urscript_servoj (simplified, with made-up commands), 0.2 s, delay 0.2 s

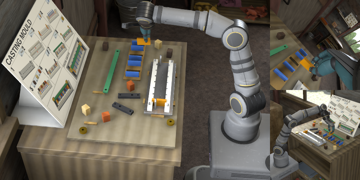R joints 55 17 50 77 -50 90 83, 446 -215 128, -4 0 -100, -3 -100 0, 4, tips 13 32 104, 20 48 105, 5 49 104. Torso joints 358. Base. Camera 360 1114 1112, 7 -72 -69, -100 -9 -1
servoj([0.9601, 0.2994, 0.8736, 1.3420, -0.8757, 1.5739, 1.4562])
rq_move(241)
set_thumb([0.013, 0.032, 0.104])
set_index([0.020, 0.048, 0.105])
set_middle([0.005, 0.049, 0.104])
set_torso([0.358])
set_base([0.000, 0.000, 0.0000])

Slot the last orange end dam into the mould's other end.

servoj([1.0662, -0.0613, 0.8628, 1.6755, -0.6159, 1.5210, 1.3803])
rq_move(255)
set_thumb([0.014, 0.046, 0.099])
set_index([0.019, 0.041, 0.102])
set_middle([0.004, 0.042, 0.101])
set_base([0.000, 0.000, -0.0005])
